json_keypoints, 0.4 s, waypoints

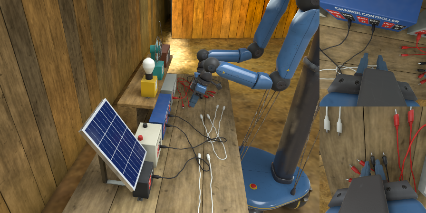R 466 -67 43, -5 24 -97, 99 17 -1, 18. L 511 222 124, 34 0 -94, 0 -100 0, 28. Base. Camera 483 1347 769, 15 -84 -51, -99 -17 -1
{"right": {"points": [472.0, -94.9, 159.7, 447.7, -69.8, 43.3, 485.1, -63.3, 43.1]}, "left": {"points": [470.3, 222.0, 236.5, 511.1, 198.1, 123.6, 511.2, 246.3, 123.7]}, "base": [0.0, 0.0, 0.000]}

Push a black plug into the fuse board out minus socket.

{"right": {"points": [472.6, -93.4, 132.9, 448.3, -68.3, 16.6, 485.7, -61.8, 16.4]}, "left": {"points": [470.3, 221.8, 236.3, 511.1, 197.9, 123.4, 511.2, 246.1, 123.5]}, "base": [0.1, 0.0, 0.000]}
